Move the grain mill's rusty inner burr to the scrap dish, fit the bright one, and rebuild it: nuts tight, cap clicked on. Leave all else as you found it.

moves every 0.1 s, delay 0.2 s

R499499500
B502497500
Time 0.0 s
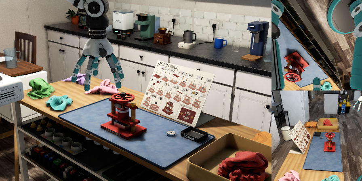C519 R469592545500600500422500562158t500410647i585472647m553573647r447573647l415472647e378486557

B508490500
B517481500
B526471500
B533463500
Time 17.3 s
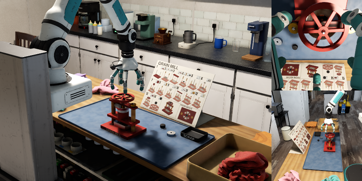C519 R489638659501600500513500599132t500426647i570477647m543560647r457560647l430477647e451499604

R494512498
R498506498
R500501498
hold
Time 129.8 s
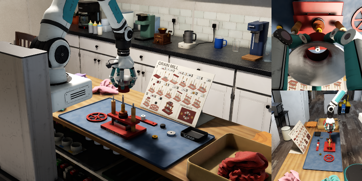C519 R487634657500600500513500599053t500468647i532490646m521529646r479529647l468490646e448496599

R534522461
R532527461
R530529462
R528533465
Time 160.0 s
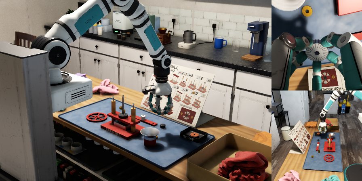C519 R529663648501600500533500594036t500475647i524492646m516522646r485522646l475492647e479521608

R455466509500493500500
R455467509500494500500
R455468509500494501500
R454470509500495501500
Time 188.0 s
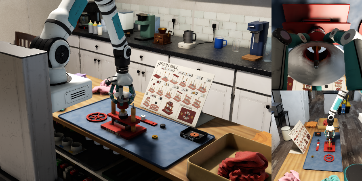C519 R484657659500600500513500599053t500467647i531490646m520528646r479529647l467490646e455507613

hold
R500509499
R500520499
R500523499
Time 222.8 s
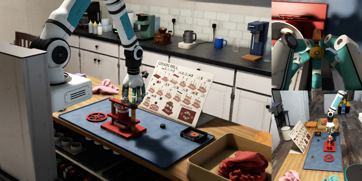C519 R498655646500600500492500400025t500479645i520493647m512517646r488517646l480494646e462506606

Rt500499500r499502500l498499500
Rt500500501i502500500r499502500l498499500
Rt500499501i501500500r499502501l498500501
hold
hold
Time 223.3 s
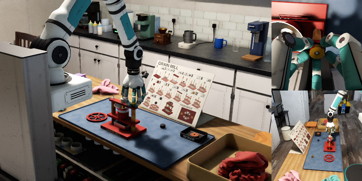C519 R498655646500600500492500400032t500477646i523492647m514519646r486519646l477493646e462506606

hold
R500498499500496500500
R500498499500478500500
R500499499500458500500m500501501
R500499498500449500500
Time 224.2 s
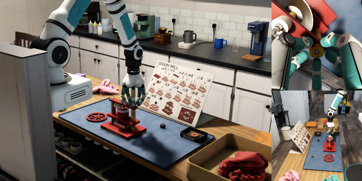C519 R498655646500600500567500425034t500475646i524492647m514521647r485520647l476493647e462506606

R500499499500447500500
R500500499500446500500
R500500498500446500500
R500499498500447500500
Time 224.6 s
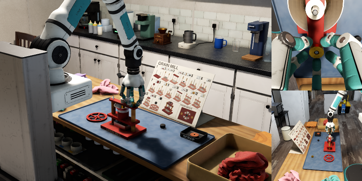C519 R498654646500600500600500495034t500475646i524492647m514521647r485520647l476493647e461506606

R500499499500447500500
R500499499500446501500
R500499499500446501500
R500499499500447500500
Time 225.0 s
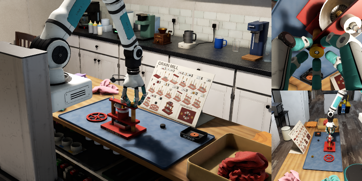C519 R498655646500600500566500575034t500475646i524492647m514521647r485520647l476493647e462506606

R500499499500447500500
R499499498500446500500
R500500498501446500500
R500500499501447500500
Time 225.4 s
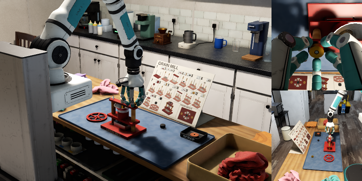C519 R498654646500600500493500600034t500475646i524492647m514521647r485520647l476493647e462505606

R500499499500447500500
R500499499500446500500
R500499499500446500500
R500499498500447500500
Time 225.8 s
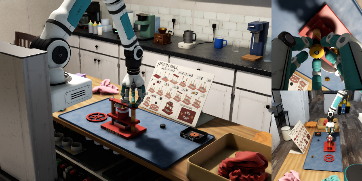C519 R498655646500600500424500565034t500475646i524492647m514521647r485520647l476493647e462506606

R500499499500447500500
R500499499500446500500i499501500m499498500r501499500l501500500
R500499499500446500500t500504500i496502500m497495500r503496500l505501500
R500499498501447500500
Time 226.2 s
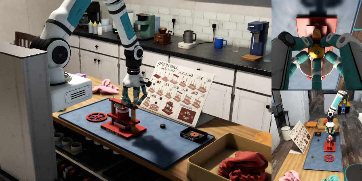C519 R498655646500600500400500502034t500475646i524492647m514521647r485520647l476493647e462506606

R500499498501463500500t500504500i495501500m497495499r503495500l505501500
R500499499500484500500t500504500i495501500m499499499r503495500l505502500
R500500499500496500500t500504501i495501500r502497500l501501500
R500500499t500502500i500500499r501500499l500501499
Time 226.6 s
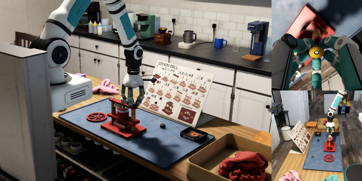C519 R498654646500600500418500443025t500479646i520494647m512516647r488516647l480493647e462505606

Rt500504497i491502495m494491496r506492495l510504495
R499500499500501500500t500511493i481505489m489484490r512484488l520506489
R499499499500516500500t500517490i474508483m484478484r517477482l527509483
R500499499500537500500r516479483l525509483
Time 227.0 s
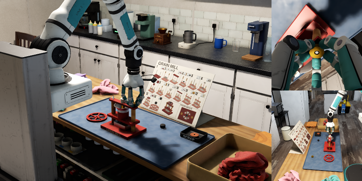C519 R498655646500600500419500442021t500481646i519495647m511515646r489514647l482494647e462506606

R500499499500550500500t500516490m484481484r515480484l525508484
R500499498500553500500l525507484
R500499498500554500500l525506484
R500499498500554500500
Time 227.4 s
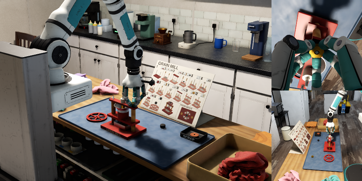C519 R498655646500600500400500503020t500482646i518495646m511514646r489514646l482495646e462506606

R500499498500554500500
R500498498500554500500
R500499498500553500500i475507484m483482485l525506484
R500499499500553500500
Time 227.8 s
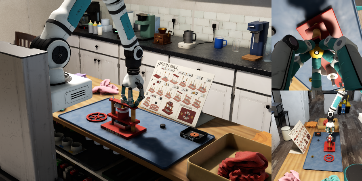C519 R498655646500600500425500566020t500482646i518495646m511514646r489514646l482494646e462506606

R500498499500554500500
R500499498500554500500
R500499498500554500500
R499499499500554500500
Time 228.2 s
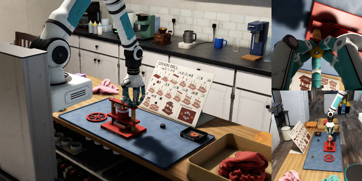C519 R498655646500600500505500600020t500482645i518495646m511514646r489514646l482494646e462506606

R499499499500553500500
R500499498500553500500i475505484r517481485
R500499499500554500500
R499499499500554500500
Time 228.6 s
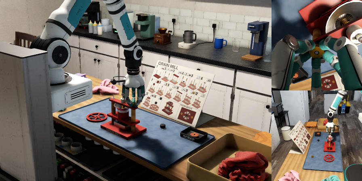C519 R498655646500600500574500567020t500482645i518495646m511514646r489514646l482494646e462506606

R499499499501554500500
R499499499501553500500
R500499499500553500500
R500499499500554500500r517481484l526505484
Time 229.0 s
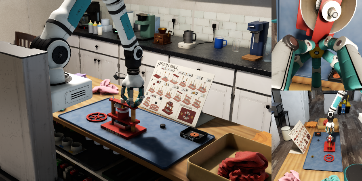C519 R498655646500600500600500494020t500482645i518495646m511514646r489514647l482494646e462506606

R499499499501554500500
R500499499501554500500
R500499499500554500500
R500499499500554500500
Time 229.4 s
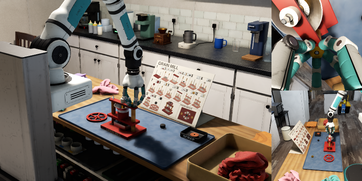C519 R498655646500600500566500425020t500482645i518495646m511514646r489514646l482493647e462506606

R500499499500553500500
R500499499501543500500t500509495i485503492m490490493r510489492l515504492
R500498499501523500500t500501500i498500500m499499500r501499500l502500500
R500498499500507500500t500499500i501500500m500501500r500501500l499500500
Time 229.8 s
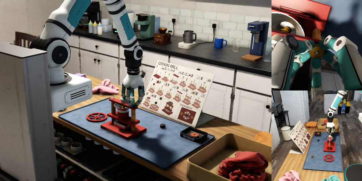C519 R498655646500600499504499400020t500482645i518495646m511514646r489514646l482493647e462506606

hold
Rt500500499i500500499m500500499r500500499
Rt500499499i500500499m500500499r500500499l500499499
Rt500496499i503499499m502503499r498502499l497498499
Rt500497500r498503499
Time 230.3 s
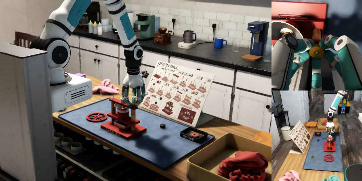C519 R498655646500600500492500400025t500480646i520494647m513516647r488516647l480493647e462506606

Rt500499500r499502500
Rt500500501i502499501m501502501r498503501l498500501
Rt500499501
Rl499501500
Rr500501500
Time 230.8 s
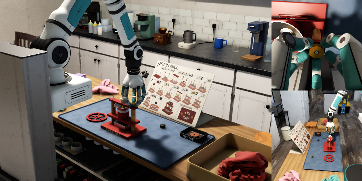C519 R498655646500600500492500400033t500476646i524493647m515520647r485520647l476492647e462506606

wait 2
R500500499500478500500
R500500499500456500500
R500499499500447500500t500499500
R500499499501447500500
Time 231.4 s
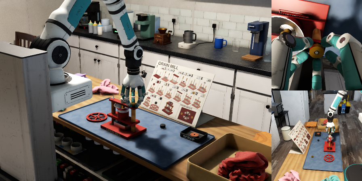C519 R498655646500600499514499401033t500476646i524493647m515520647r486520647l476492647e462506606

R500499499501447500500
R500499498500446500500
R500499498500446500500
R500499499500447500500
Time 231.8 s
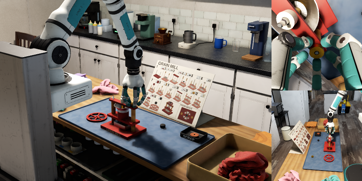C519 R498655646500600500585500448034t500475646i524493647m515520647r486520647l476492647e462506606

R500499499500447500500
R500499499500446500500
R500499499500446500500
R500499499500447500500
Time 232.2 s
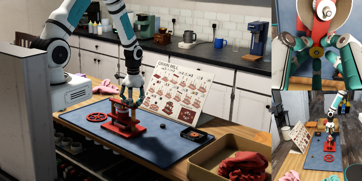C519 R498655646500600500599500515034t500475646i524493647m515520647r486520647l476492647e462506606

R500500499500447500500
R500500498500446500500
R500499498500446500500
R500499499500447500500
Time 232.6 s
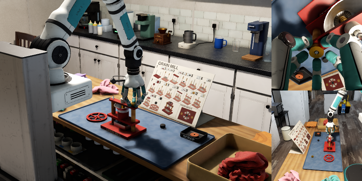C519 R498655646500600500559500581034t500475646i524493647m515520647r486520647l476492647e462506606

R499499499500447500500
R499499499500446500500
R500499499500446500500
R500499499500446500500
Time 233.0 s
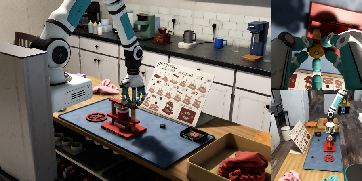C519 R498655646500600500474500597034t500475646i524493647m515520647r486520647l476492647e462506606

R500499498500447500500
R500499498500447500500
R500499499500446500500
R500500499500446500500
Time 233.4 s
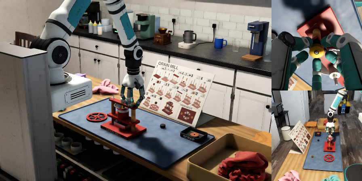C519 R498655646500600500418500558034t500475646i524493647m515520647r486520647l476492647e462506606

R500500499500447500500i499500500m499499500r501499500l501500500
R500499499501447500500t500504500i495501500m497496500r503496500l504501500
R500499499501447500500r503495500l505501500
R500499498500462500500t500504500i495502500m497496500r503495500l505502500
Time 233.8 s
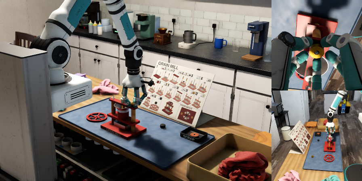C519 R498655646500600500404500473031t500476646i523493647m514519647r486519647l477493647e462506606

R500499498500483500500t500504501i495502500m499499500r503495500l505502500
Rt500504501i499500500r504495500l500501500
Rt500501499i496500498m498497498r502497498l503501498
R500500499500501500500t500507495i487504493m492488493r508489492l513505493
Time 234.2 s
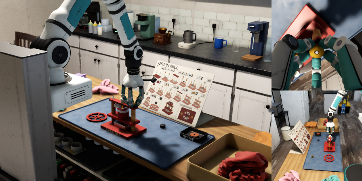C519 R498655646500600500419500442024t500480648i519494648m512517647r489515648l481493648e462506606

R500500499500516500500t500512492i480506488m488483489r512484487l519507489
R500499499500537500500t500513493r512484488l519507489
R500499499500550500500i480506488m487485489
R500499499500553500500t500514493i478507487m486483488r513482487l520508488
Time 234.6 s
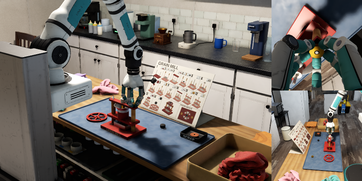C519 R498655646500600500410500456021t500481646i518495647m512515646r490514647l482494646e462506606

R500499498500554500500t500516491i475508484m484481485r515479484l524509485
R500499498500554500500i474508483m483480484r515479483l524509484
R500499499500554500500
R500498499500554500500
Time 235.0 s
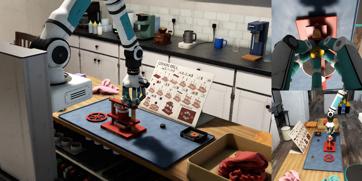C519 R498655646500600500409500541020t500482646i518495646m512514646r490514647l483493646e462506606

R500498499500553500500
R500499499500553500500
R500499498500554500500
R500499498500554500500m483481484l523511484
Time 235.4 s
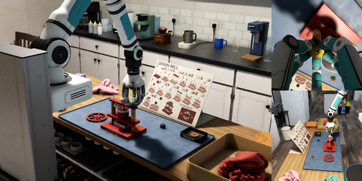C519 R498655646500600500456500590020t500482646i518495646m512514646r490514646l483493646e462506606

R500499499500554500500
R499499499500554500500
R499499499500553500500
R500499499500553500500i475506484m483482485
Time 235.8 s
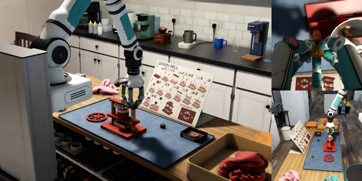C519 R498655646500600500543500590020t500482646i517495646m511515646r489514647l483493646e462506606

R500499499500554500500
R500498499500554500500
R500498499501554500500
R500499499501554500500
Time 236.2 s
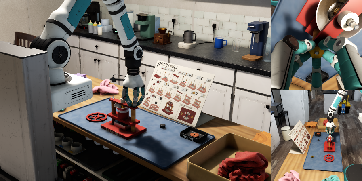C519 R498655646500600499591500542020t500482646i517495646m511515646r489514647l483493646e462506606

R499499499500553500500
R499498499500553500500
R500499499500554500500
R500499499500554500500
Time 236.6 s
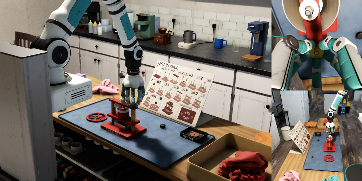C519 R498655646500600500594500465020t500482646i517495646m511515646r489514647l483493646e462506606

R500498499500554500500
R500499499500554500500
R500499499500553500500
R500498499500543500500t500509495i485503492m490490493r509487492l513507492
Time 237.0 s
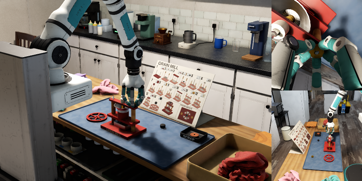C519 R498655646500600499531500405020t500482646i517495646m511515646r489514647l483493646e462506606

R500498499501523500500t500501499i498500499m499499499r501499499l501501499
Rt500499500i501500500m500501500r500501500l499500500
hold
Rt500499499i500500499m500500499r500500499
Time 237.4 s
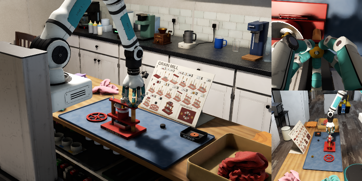C519 R498655646499600500492500400023t500481646i519495647m512516647r489515647l481493647e462506606

Ri500500499m500500499r500500499l500499499
Rt500496500i503499499m502503499r498502499l497498499
Ri504498500
Rt500498500i503499500r498502500
Rt500500501i502499500r498503500l498500500
Rt500500501m500501501l499501501
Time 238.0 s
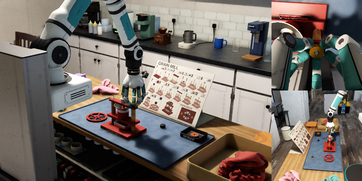C519 R498655646500600500492500400030t500477646i522494646m514519646r487518646l479492646e462506606

Rt500499501l499501501
Rt500499500
hold
Ri500499501
R500500499500490500500
R500500499500470500500
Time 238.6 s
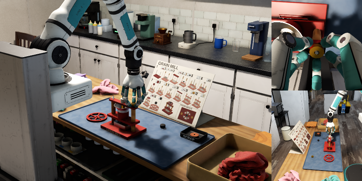C519 R498655646500600500492500400034t500475647i523493646m515520647r485520646l476492647e462506606

R499499499500453499500
R499499498500447499500
R500499498500447500500
R501499499500447500500
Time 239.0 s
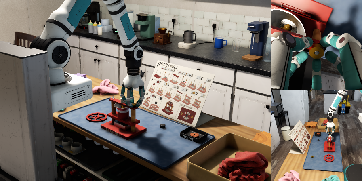C519 R498655646500600500531500405034t500475647i524492647m515520647r485521646l476492647e462506606

R500499499500447500500
R500499499500446500500
R500499499500446500500
R500499499500447500500
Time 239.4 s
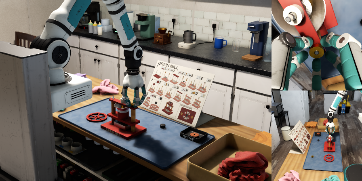C519 R498655646500600500589500455034t500475647i524492647m515520647r485521646l476492647e462506606

R500499498500447500500
R500499498500446500500
R500499499500446500500
R500500499500447500500
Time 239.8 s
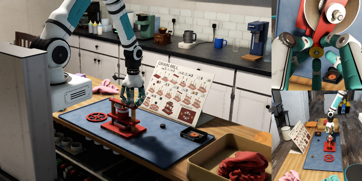C519 R498655646500600500591500541034t500475647i524492647m515520647r485521646l476492647e462506606

R500500499500447500500
R500499499500446500500
R500499499500446500500
R500499499500447500500
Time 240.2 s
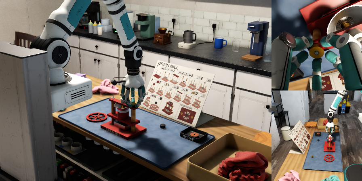C519 R498655646500600500544500590034t500475647i524492647m515520647r485521646l476492647e462506606

R500499498500447500500
R500499498500446500500
R500499499500446500500
R500499499500446500500
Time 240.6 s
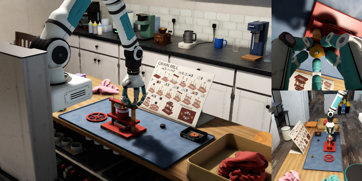C519 R498655646500600500458500591034t500475647i524492647m515520647r485521646l476492647e462506606

R499499499500447500500
R499499499500447500500
R500499499500446500500
R500500498500446500500t500502500i497501500m498498500r501499500l503501500
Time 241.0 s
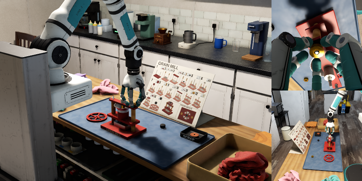C519 R498655646500600500406500533034t500475647i524492647m515520647r485521646l476492647e462506606

R500500498501447500500t500505500i494502500m497496500r503497500l505502500
R500499499501452500500m497495500l505502500
R500499499500471500500t500505500i494502499m497495499r503496500l506502499
R500499499500489500500t500500499r502496500l506502499
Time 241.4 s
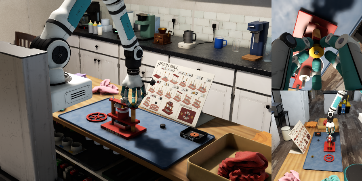C519 R498655646500600500406500465031t500477647i521493647m513519647r486520646l479493647e462506606

Rt500499499i499500499m500499499r502496500l501500499
Rr501498500
R500499499500506500500t500508497i488504494m494490495r506492495l511504494
R500499499500525500500t500515493i479507488m488482489r511485489l521507488
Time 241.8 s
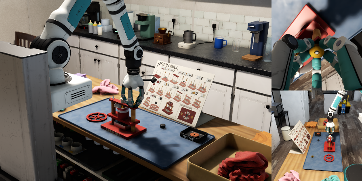C519 R498655646500600500419500441025t500479646i519494648m512517647r489516647l482494647e462506606

R500499499500543500500t500519490i473509482m484478483r514480483l526509483
R500499498500552500500i474509483
R500499498500554500500r512480485l524508484
R500499498500554500500m486478484l524509484
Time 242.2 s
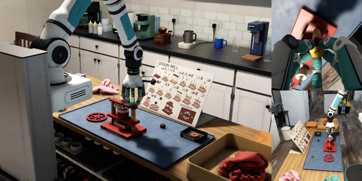C519 R498655646500600500404500472021t500481646i518494647m510516646r491515646l484494646e462506606

R500498498500553500500
R499498498500553500500
R499499498500554500500
R499499498500554500500
